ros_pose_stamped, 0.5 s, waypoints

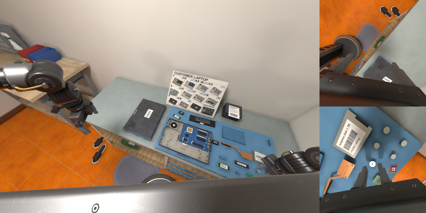R 191 -598 882, 0 0 -100, -94 -34 0, 30. L 440 339 1090, 0 0 -100, 100 0 0, 110. Base. Camera 126 -14 1583, 62 -3 -78, -5 -100 -1
right_pose: {position: {x: 0.1911, y: -0.5979, z: 0.8823}, orientation: {x: -0.819, y: 0.573, z: 0.001, w: 0.001}}
right_gripper: {position: 0.0298}
left_pose: {position: {x: 0.4400, y: 0.3385, z: 1.0904}, orientation: {x: -0.707, y: -0.707, z: -0.001, w: 0.000}}
left_gripper: {position: 0.1100}
base: {forward: 0.0000, left: 0.0000, turn_left: 0.000}

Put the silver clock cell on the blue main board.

right_pose: {position: {x: 0.1914, y: -0.5979, z: 0.8723}, orientation: {x: -0.818, y: 0.575, z: 0.001, w: 0.001}}
right_gripper: {position: 0.0303}
left_pose: {position: {x: 0.4399, y: 0.3388, z: 1.0903}, orientation: {x: -0.707, y: -0.707, z: -0.001, w: 0.000}}
base: {forward: 0.0002, left: 0.0000, turn_left: -0.001}
